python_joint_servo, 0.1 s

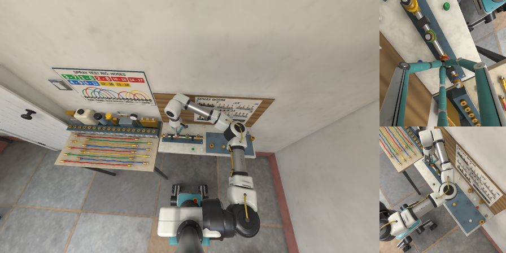R joints 92 11 -79 78 -96 100 130, 542 92 111, 0 0 -100, -45 89 0, 7, tips 0 -9 197, 10 5 198, -9 4 198. Torso joints 283. Base. Camera 124 -2 981, 47 1 -88, 1 -100 0
arm.servo_j([1.605, 0.184, -1.373, 1.367, -1.671, 1.747, 2.266])
arm.gripper.move(0.007)
arm.move_thumb(0.000, -0.009, 0.197)
arm.move_index(0.010, 0.005, 0.198)
arm.move_middle(-0.009, 0.004, 0.198)
torso.move(0.283)
base.move(0.000, 0.000, 0.000)

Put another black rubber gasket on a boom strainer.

arm.servo_j([1.596, 0.163, -1.378, 1.354, -1.682, 1.730, 2.274])
arm.move_thumb(0.000, 0.005, 0.192)
arm.move_index(-0.010, -0.006, 0.189)
arm.move_middle(0.011, -0.007, 0.189)
